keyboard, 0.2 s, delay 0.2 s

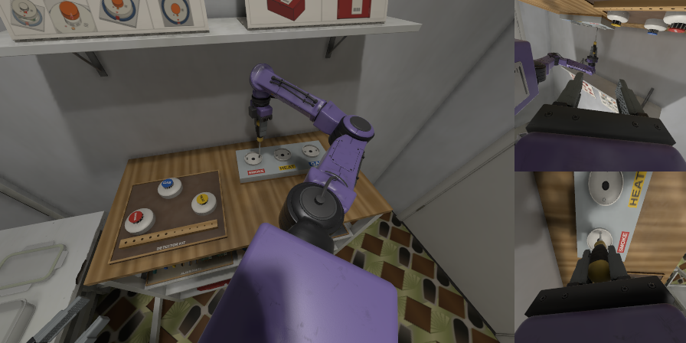R 14 437 610, 0 100 1, 46 1 -89, 30. L -344 455 10, 46 6 89, -89 0 46, 60. Base. Head -62 49. Camera 649, 0 75 66, 100 0 0

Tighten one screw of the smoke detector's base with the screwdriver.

R> a1 s1 e22 x9
